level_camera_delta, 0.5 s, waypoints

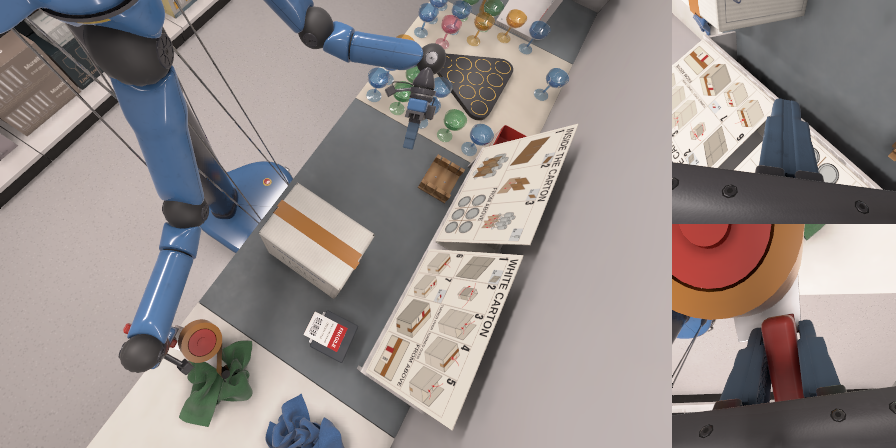R -389 947 -22, -20 98 9, -37 0 -93, 26. L 272 786 517, -12 67 -73, 40 70 58, 0. Base. Camera 1105, 7 94 32, 100 -7 0

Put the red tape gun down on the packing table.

R503497503500500500474 L503502503500500500500 B568549499
